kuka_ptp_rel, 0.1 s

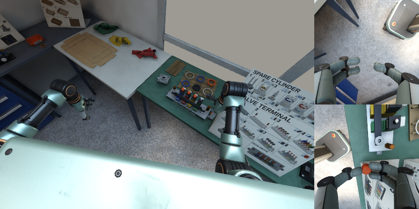R joints 13 1 99 2 -110 30, 482 -243 140, 2 0 -100, 87 -49 2, 12, tips 0 -17 130, 12 13 131, -12 12 131. L joints -11 52 103 50 -86 33, 384 460 124, 2 1 -100, -92 -38 -2, 27, tips 0 23 129, 12 -21 130, -12 -21 131. Torso joints 893. Base. Camera 119 13 788, 50 8 -86, 17 -99 0

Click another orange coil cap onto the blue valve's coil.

R: PTP_REL {A1 3.88, A2 -1.30, A3 -5.97, A4 -1.22, A5 2.06, A6 -0.24}
R: GRIP(0.0)
L: GRIP(27.3)
